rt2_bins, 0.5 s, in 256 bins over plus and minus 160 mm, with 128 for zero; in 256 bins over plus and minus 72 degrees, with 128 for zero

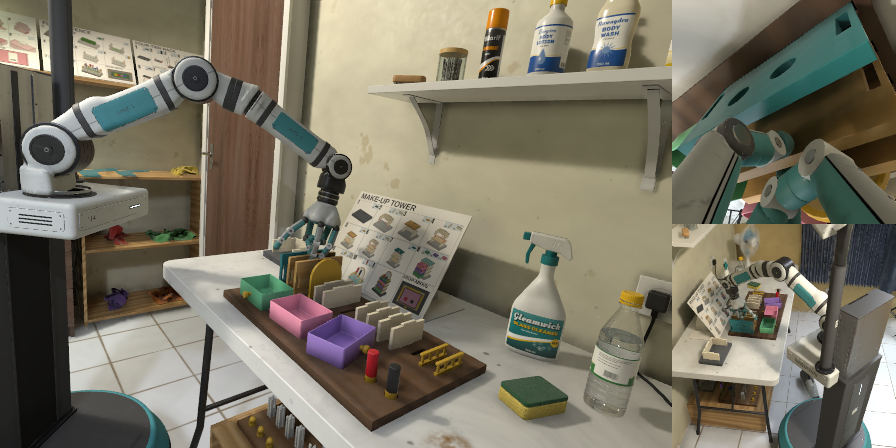R 662 131 846, -17 -17 -97, 64 -77 2, 10, tips 0 -3 142, -20 7 93, 7 17 152, -8 17 152, -97 -32 140. Base. Camera 731 -902 1153, -1 98 -20, 99 3 10

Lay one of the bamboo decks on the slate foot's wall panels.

0 127 128 161 96 104 141 255 128 128 128 128 128 128 128 128 128 128 128 128 128 128 128 128 128 128
